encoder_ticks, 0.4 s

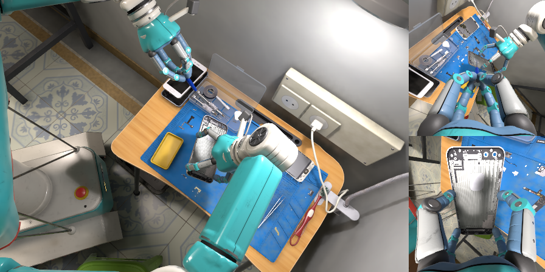R joints 106 50 -73 69 121 -93 121, 575 -145 120, -38 32 -87, 12 -91 -39, 96, tips 0 -55 124, 53 0 124, 0 54 123, -56 0 124. L joints 89 36 -28 111 -114 88 21, 561 12 250, 37 -60 -71, 43 -57 70, 4, tips 0 9 123, 8 0 123, 0 -9 123, -10 0 124. Torso joints 43. Base. Camera 474 -329 785, 15 33 -93, 95 -30 5
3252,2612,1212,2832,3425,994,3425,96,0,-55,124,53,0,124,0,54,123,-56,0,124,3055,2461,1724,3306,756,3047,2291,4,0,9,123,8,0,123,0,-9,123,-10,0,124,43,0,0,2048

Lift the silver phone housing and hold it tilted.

3239,2635,1225,2847,3470,1017,3553,81,0,-39,124,26,0,121,0,25,120,-27,0,122,3043,2390,1656,3186,683,2953,2231,0,-1,-3,116,-6,2,115,-2,5,115,7,2,114,43,0,0,2048
